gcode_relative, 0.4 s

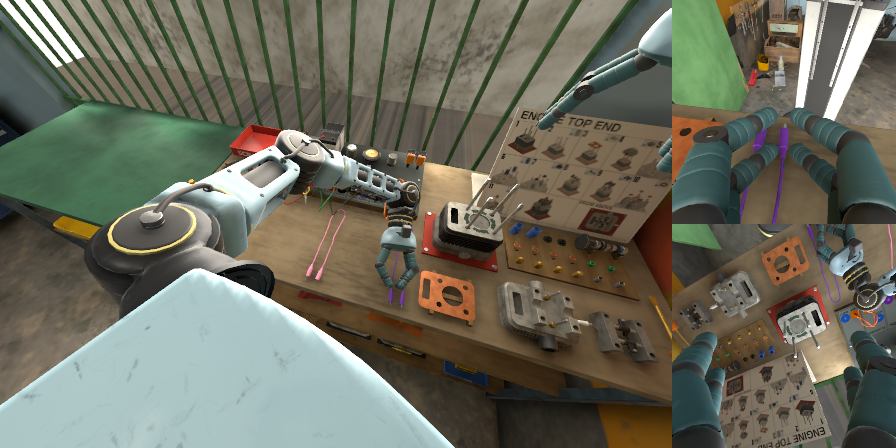R 547 -24 1226, 0 0 -100, 0 100 0, 112, tips 19 -66 131, 19 66 131, -19 66 131, -19 -66 131. L 361 92 865, -76 -50 -41, -55 84 1, 10, tips 19 13 131, 19 -14 131, -19 -13 131, -19 13 131. Base. Head 43 54. Camera 108 51 1398, 43 40 -81, 68 -74 0

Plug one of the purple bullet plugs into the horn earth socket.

T2 G91 G1 X-2.2 Y-0.1 Z-9.1 A-3.2 B4.7 C-0.1 S10.3
